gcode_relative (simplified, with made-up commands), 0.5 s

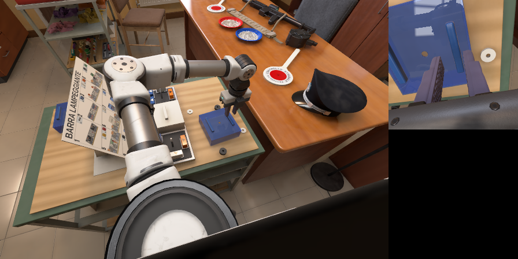R 651 -294 111, 0 1 -100, 10 -100 -1, 26. Base. Camera 239 -19 668, 54 -15 -83, -26 -97 0

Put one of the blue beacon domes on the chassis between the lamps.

G91 G1 X0.3 Y-0.5 Z-0.3
